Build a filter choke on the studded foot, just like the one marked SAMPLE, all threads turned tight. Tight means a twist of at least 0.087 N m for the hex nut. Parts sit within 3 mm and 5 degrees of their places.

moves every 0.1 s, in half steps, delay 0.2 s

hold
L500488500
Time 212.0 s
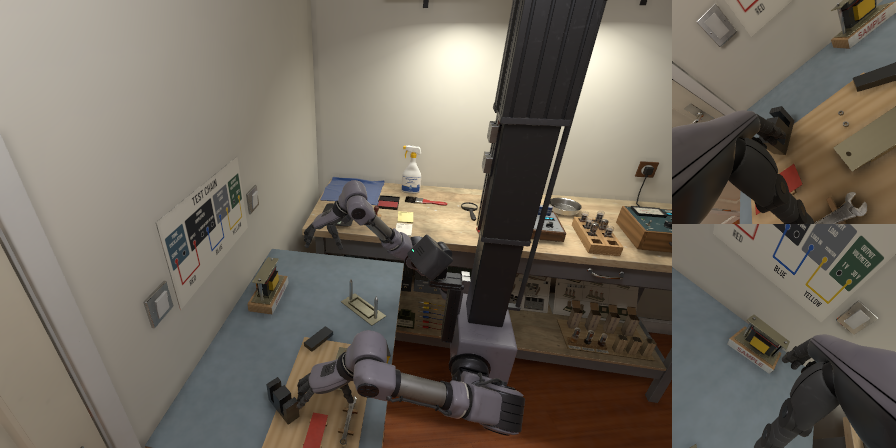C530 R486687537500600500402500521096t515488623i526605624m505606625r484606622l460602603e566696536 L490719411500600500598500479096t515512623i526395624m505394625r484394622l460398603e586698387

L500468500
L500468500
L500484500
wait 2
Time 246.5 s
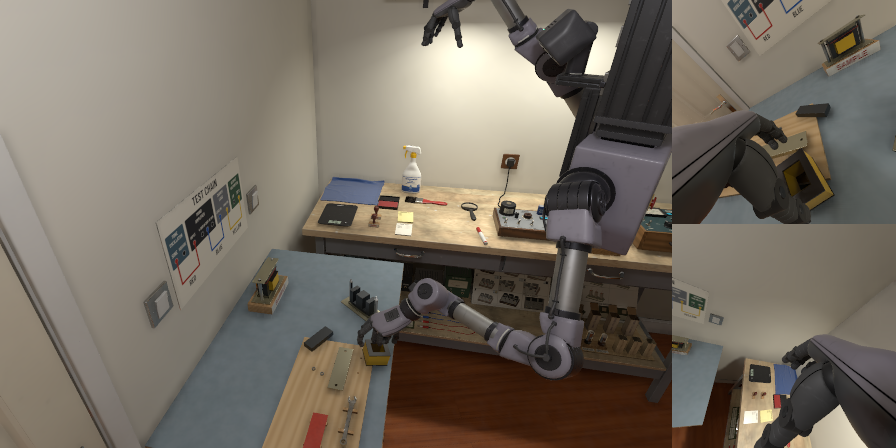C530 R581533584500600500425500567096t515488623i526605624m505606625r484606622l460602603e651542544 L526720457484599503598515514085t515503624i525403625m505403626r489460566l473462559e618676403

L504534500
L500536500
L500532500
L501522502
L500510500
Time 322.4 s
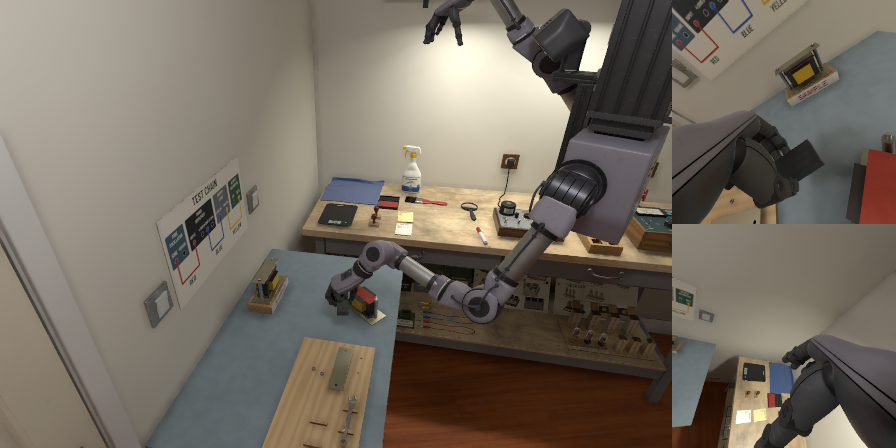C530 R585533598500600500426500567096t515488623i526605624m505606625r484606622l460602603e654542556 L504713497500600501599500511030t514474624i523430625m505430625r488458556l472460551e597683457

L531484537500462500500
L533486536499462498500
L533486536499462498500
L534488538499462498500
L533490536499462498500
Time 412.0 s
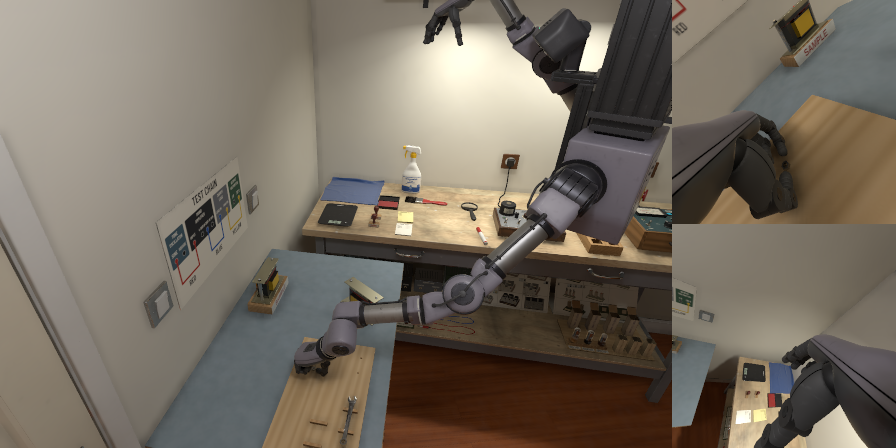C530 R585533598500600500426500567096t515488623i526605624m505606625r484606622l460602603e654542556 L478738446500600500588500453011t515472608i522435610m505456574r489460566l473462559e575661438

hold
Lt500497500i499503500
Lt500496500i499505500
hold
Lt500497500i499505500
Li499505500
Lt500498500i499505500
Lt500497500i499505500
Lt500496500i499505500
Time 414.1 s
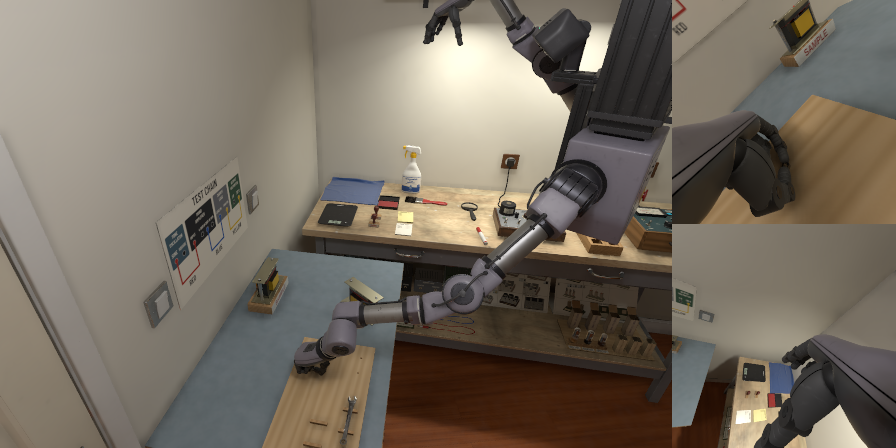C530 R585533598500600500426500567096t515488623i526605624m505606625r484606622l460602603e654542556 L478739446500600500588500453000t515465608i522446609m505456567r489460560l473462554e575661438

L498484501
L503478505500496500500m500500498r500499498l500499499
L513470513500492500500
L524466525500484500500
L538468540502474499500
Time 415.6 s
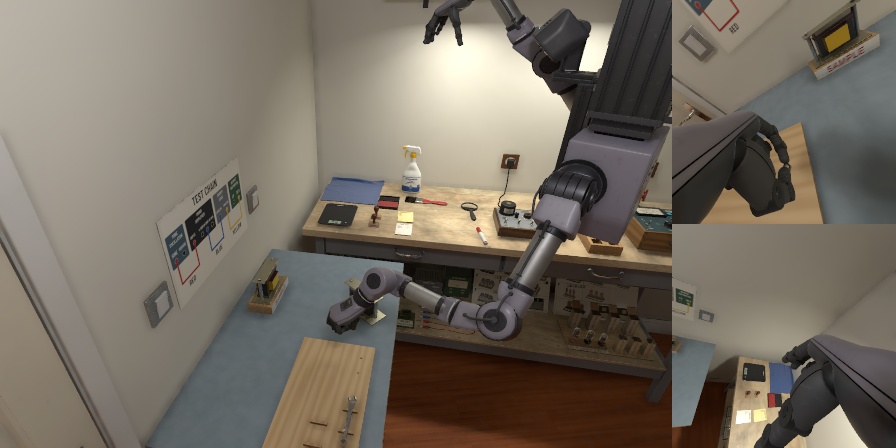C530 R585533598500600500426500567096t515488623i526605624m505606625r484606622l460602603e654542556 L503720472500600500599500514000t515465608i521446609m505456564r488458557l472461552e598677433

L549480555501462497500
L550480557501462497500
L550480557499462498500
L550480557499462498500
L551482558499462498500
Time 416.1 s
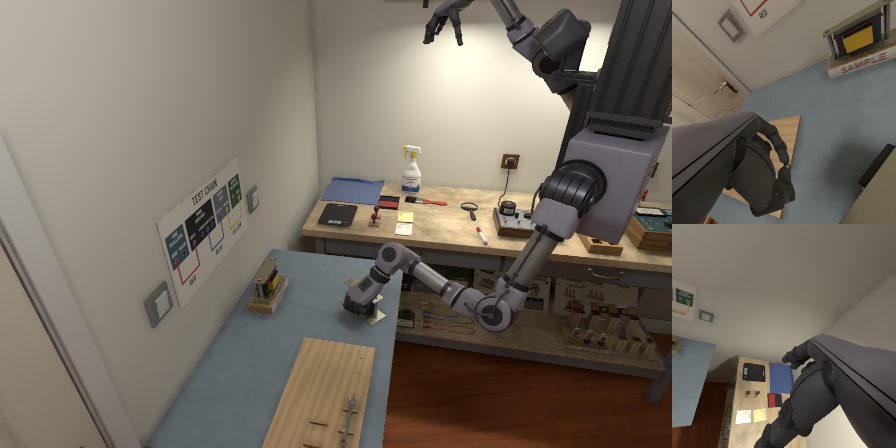C530 R585533598500600500426500567096t515488623i526605624m505606625r484606622l460602603e654542556 L516715486500600501588500547000t515465608i521446609m505456564r488458557l472461552e605686455

L549486555499466498500
L542494547499472498500
L529506534499478498500
L517512520499486498500
L507508508
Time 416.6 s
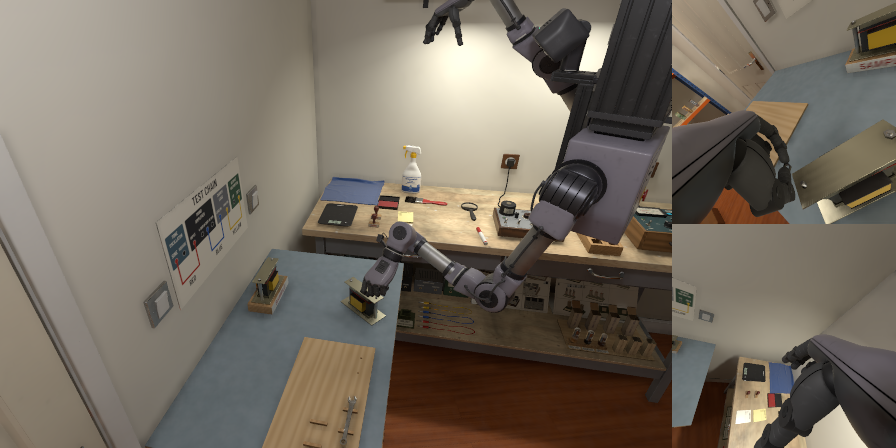C530 R585533598500600500426500567096t515488623i526605624m505606625r484606622l460602603e654542556 L528711499499600500570500571000t515466608i521446609m505456564r488458557l472461552e612688475

hold
hold
hold
hold
hold
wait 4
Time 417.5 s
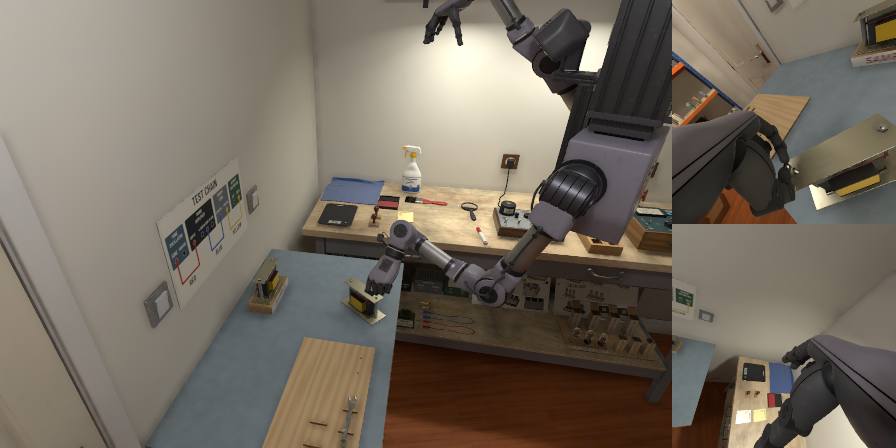C530 R585533598500600500426500567096t515488623i526605624m505606625r484606622l460602603e654542556 L530713500500600500567500574000t515466608i521446609m505456564r488458557l472461552e613688477

hold
L498502501
L498506501
L498510501500502500500
L500514500
L500512500
L501508502
L501504502
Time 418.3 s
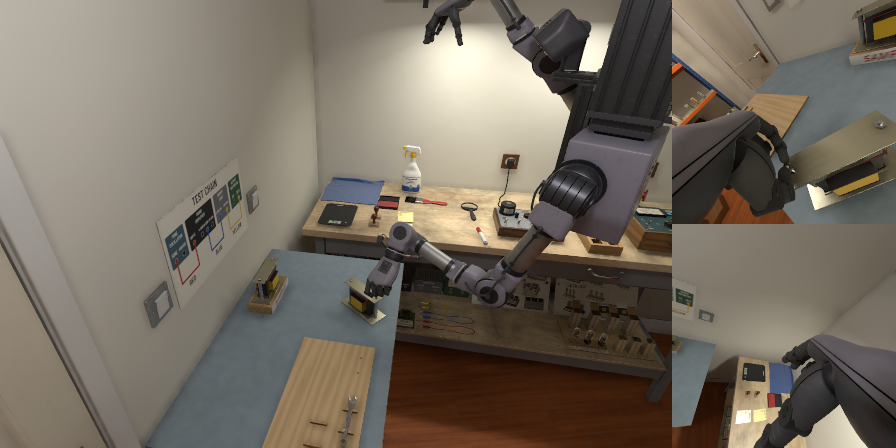C530 R585533598500600500426500567096t515488623i526605624m505606625r484606622l460602603e654542556 L529715500500600500568500574000t515466608i521446609m505456564r488458557l472461552e613688476

L500504500
L500504500
L500504500
L500506500
L500508500
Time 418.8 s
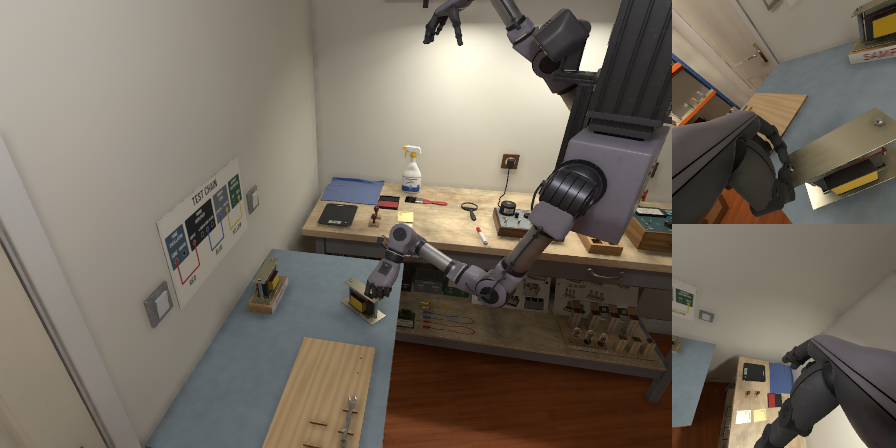C530 R585533598500600500426500567096t515488623i526605624m505606625r484606622l460602603e654542556 L529716501500600500568500574000t515466608i521446609m505456564r488458557l472461552e613688476

L500500500
hold
hold
hold
hold
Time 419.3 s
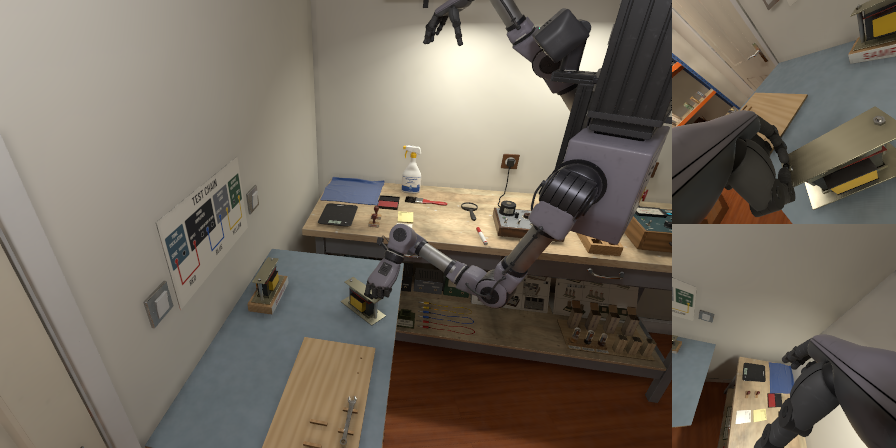C530 R585533598500600500426500567096t515488623i526605624m505606625r484606622l460602603e654542556 L529716500500600500568500574000t515466609i521447609m505456564r488458557l472461552e613688476

hold
L500500500500506500500
L498500501500514500500t501491496i500506497
L498500501500526500500t501488494i499509495r500499500l500499499
L497500499500540500500r500499499
L499502498500570500500i499510494
L497502499500598500500t502488494m500499499
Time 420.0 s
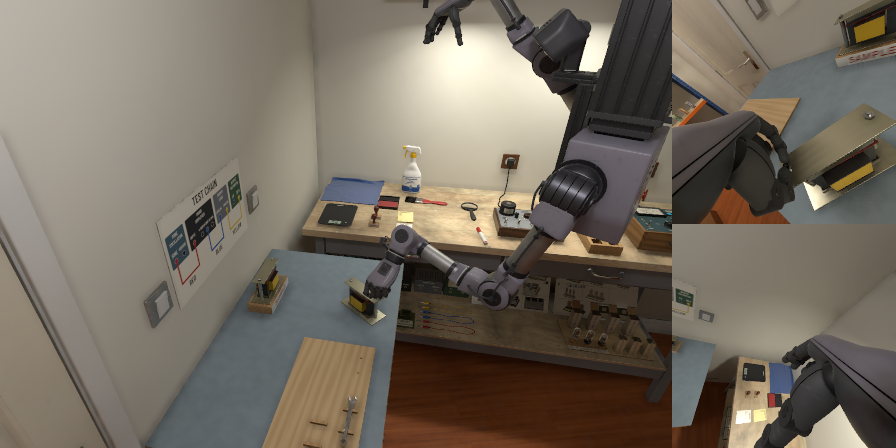C530 R585533598500600500426500567096t515488623i526605624m505606625r484606622l460602603e654542556 L529716501500600500584500555000t514465608i521446610m505456564r488457556l472460551e615689473

L498500501500612500500
L497500502502616499500
L498500504502616499500
L498500504503618501500
L499498505503620501500
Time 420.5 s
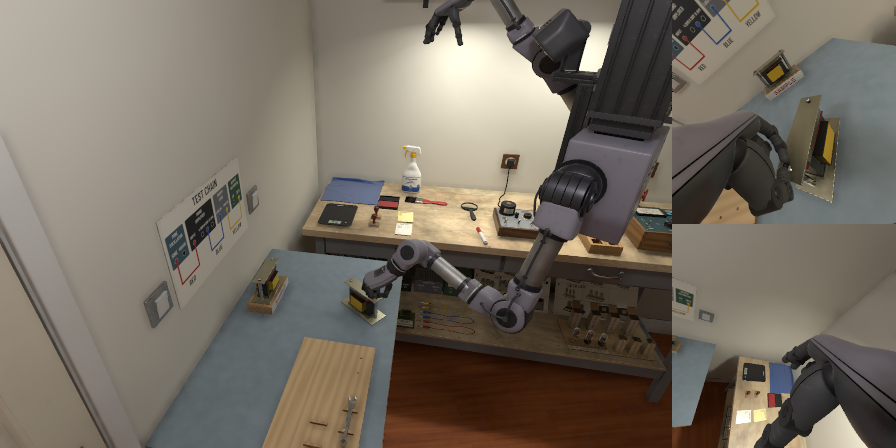C530 R585533598500600500426500567096t515488623i526605624m505606625r484606622l460602603e654542556 L528717501500600498591499458000t514465608i521446610m505455563r488457556l472460551e614688445

L500498504502616499500
L500498504502616499500
L500498504503614498500
L500500504501616497500
L500498504502614499500
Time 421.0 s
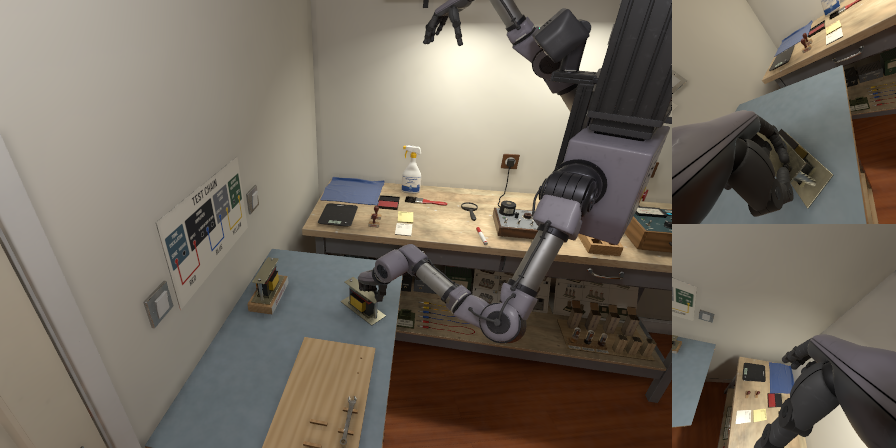C530 R585533597500600500426500567096t515488623i526605624m505606625r484606622l460602603e654542556 L528717502499600498519499402000t514465608i521446610m505455563r488457556l472460551e594673428

L503498505502618499500
L503498505501610497500
L503498505501572497500
hold
hold
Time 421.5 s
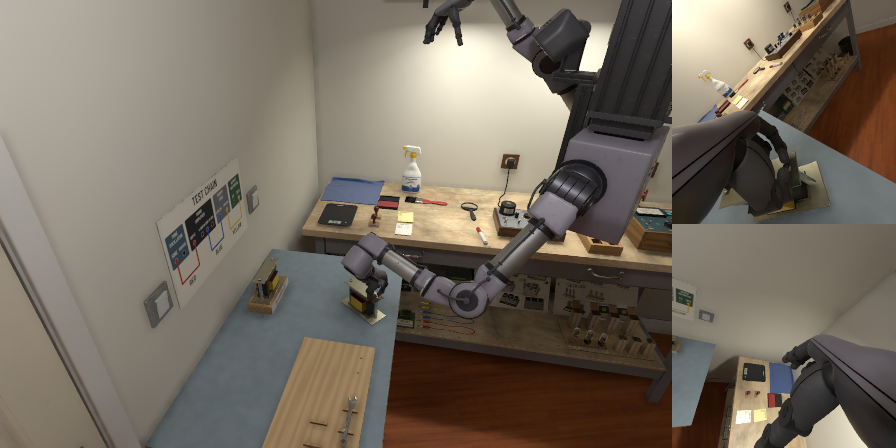C530 R585533598500600500426500567096t515488623i526605624m505606625r484606622l460602603e654542556 L529717502499600500434500425000t515465609i521447610m505455563r488457556l472460551e581671448

hold
L500500500500500500500
hold
hold
L501500502
L501500502500498500500t502493496i500506496
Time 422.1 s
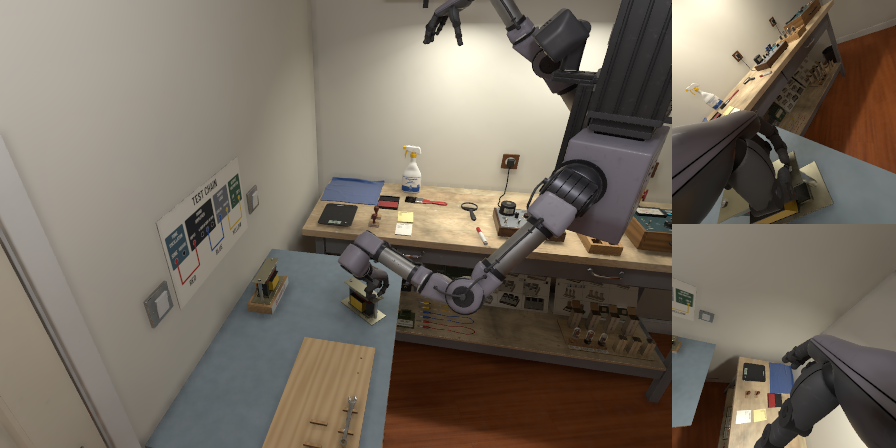C530 R585533598500600500426500567096t515488623i526605624m505606625r484606622l460602603e654542556 L529717502499600501432500426000t515465609i521447610m505455563r488457556l472460551e581671449

L500500504499492498500t500499499i500501499
L500500504499482498500t500501500i500499500
L499500503499470498500
L498500501500450500500t500501500i500498501
L497500499498420501500i500498501
L498502497498396501500t500504499i500495500
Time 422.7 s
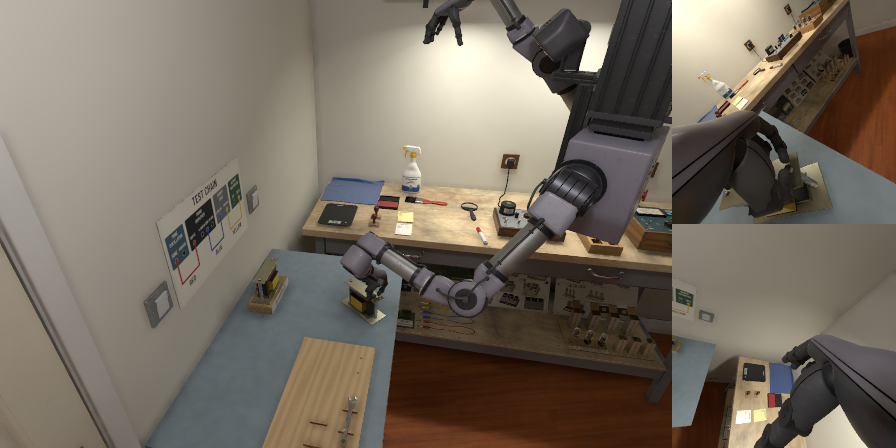C530 R585533598500600500426500567096t515488623i526605624m505606625r484606622l460602603e654542556 L529717503500600500450500413002t514467609i521446610m505455563r488457556l472460551e583671443

L500502496500384500500t501505500i501492499m500501505r500502504l500501503
L498500497503384501500t501503500m500501506r500503506l500501504
L498498497504384502500t501500500i500496500m500500506r500503507l500501504
L501500497502384503500t500498500m500500506r500501506l500501504
L501500497499384503500t500498500m500501505r500500504l500501504
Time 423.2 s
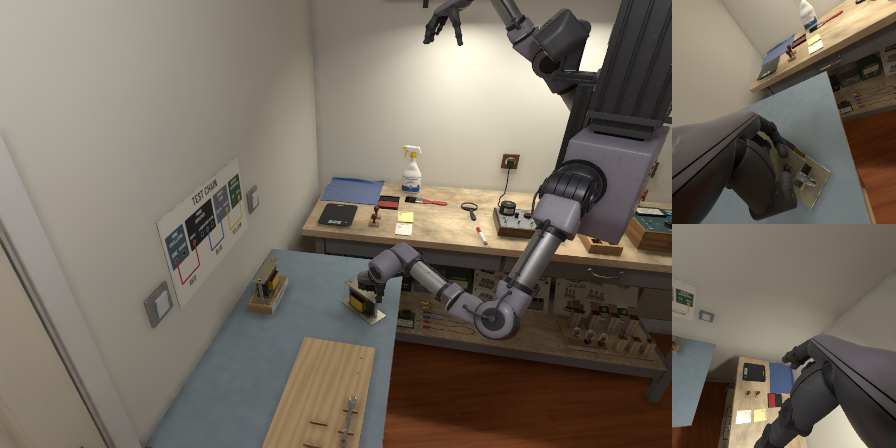C530 R585533598500600500426500567096t515488623i526605624m505606625r484606622l460602603e654542556 L528717502501600499546499411010t515471609i522438609m505456568r489460561l473461555e598675428

L501500497498380501500m500501504l500501503
L501500497498380501500r500500501l500501502
L502502496498382501500m500500501r500500501
L503500498497382502500
L503500498496384500500
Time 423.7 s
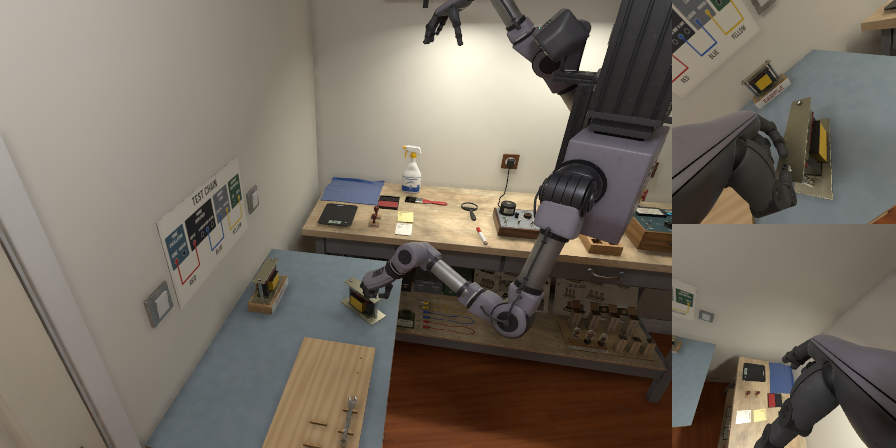C530 R585533598500600500426500567096t515488623i526605624m505606625r484606622l460602603e654542556 L528717501501600502600499496008t515469609i522437610m505456574r489460566l473462559e616689452

L503500501496384500500
L503500501496400500500
L504498502496442500500
L502498499497482499500
hold
